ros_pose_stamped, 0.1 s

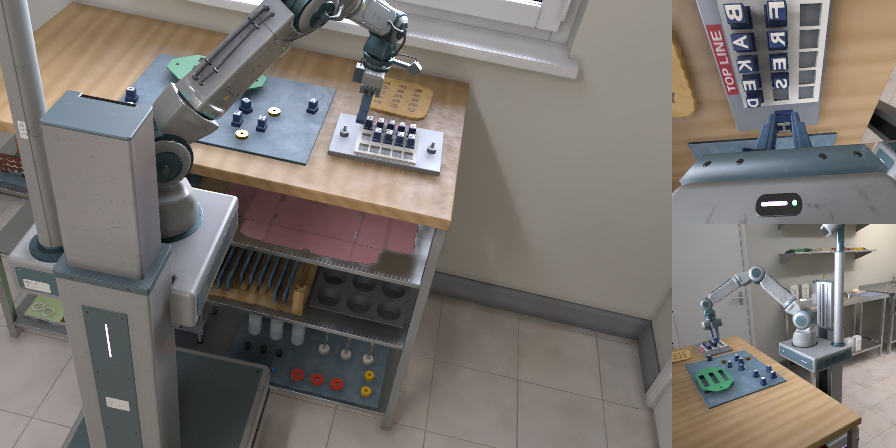R 501 -339 88, -8 10 -99, -100 -4 7, 20. Base. Camera -948 -419 971, 76 5 -65, 17 -98 11
pose: {position: {x: 0.5006, y: -0.3394, z: 0.0878}, orientation: {x: -0.718, y: 0.693, z: 0.061, w: 0.008}}
gripper: {position: 0.0198}
base: {forward: 0.0000, left: 0.0000, turn_left: 0.000}

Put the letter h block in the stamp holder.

pose: {position: {x: 0.5002, y: -0.3557, z: 0.0827}, orientation: {x: -0.709, y: 0.703, z: 0.061, w: 0.008}}
gripper: {position: 0.0000}
